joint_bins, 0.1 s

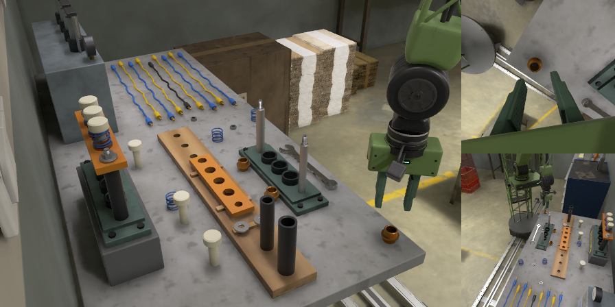R joints 1 35 135 0 10 82, 621 -6 80, 1 0 -100, 99 14 1, 39. Torso joints 688. Base. Camera 660 679 600, 32 -79 -53, -94 -35 -4

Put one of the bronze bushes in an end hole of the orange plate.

128 132 129 126 122 132 96 128 128 128 128
